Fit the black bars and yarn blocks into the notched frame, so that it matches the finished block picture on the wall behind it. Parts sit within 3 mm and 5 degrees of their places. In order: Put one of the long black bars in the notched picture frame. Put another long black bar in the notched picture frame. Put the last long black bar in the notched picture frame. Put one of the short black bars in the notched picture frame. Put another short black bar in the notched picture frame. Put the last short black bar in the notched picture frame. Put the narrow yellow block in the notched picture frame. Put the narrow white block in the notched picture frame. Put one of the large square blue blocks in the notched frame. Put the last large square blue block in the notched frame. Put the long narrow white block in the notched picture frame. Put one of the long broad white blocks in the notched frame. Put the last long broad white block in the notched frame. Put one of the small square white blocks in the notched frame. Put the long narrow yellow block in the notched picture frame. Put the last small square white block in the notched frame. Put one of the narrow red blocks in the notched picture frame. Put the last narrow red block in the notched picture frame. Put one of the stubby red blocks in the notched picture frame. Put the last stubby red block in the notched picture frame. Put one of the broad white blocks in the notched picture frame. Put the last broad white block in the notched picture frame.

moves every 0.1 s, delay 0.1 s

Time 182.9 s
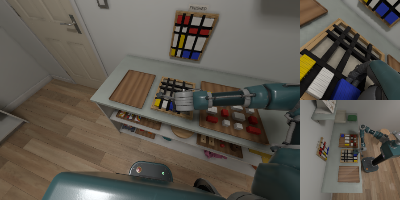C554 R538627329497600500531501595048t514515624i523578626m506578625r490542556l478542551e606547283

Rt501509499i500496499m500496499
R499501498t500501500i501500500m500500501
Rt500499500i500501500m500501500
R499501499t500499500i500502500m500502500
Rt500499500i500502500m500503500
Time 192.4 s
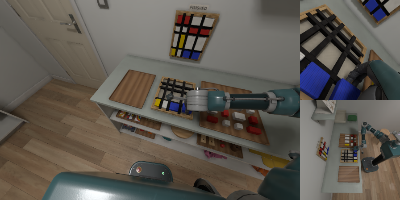C554 R554621323512599495532500595048t515515624i523578625m506578625r490542556l478542551e613544272

hold
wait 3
R500499500500500499500
hold
R499500500
hold
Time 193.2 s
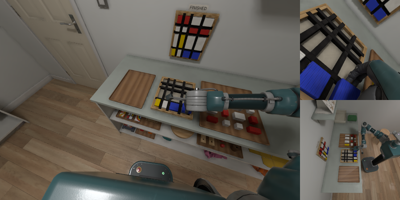C554 R554621323513599495532500595048t515515624i523578625m506578625r490542556l478542551e613544273

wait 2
R499500499499500501500
R499502499499500503500
R499504499
R500506499
R498506500
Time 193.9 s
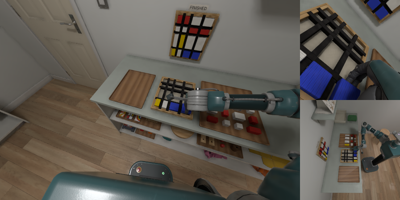C554 R554623323510599494531502595048t515515624i523578625m506578625r490542556l478542551e614545272

R497504501
R498503500
R499504499500500501500
R502505498502500507500
R504505497504500513500
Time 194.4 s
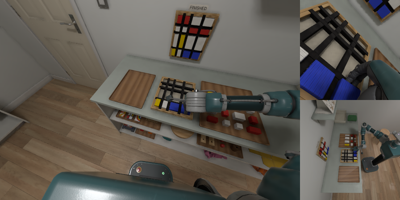C554 R554625323510599494532502595048t515515624i523578625m506578625r490542556l478542551e614546273

R503503497504500510500
hold
hold
Ri500491499r500501500
Rt500508499i500496499m500496499
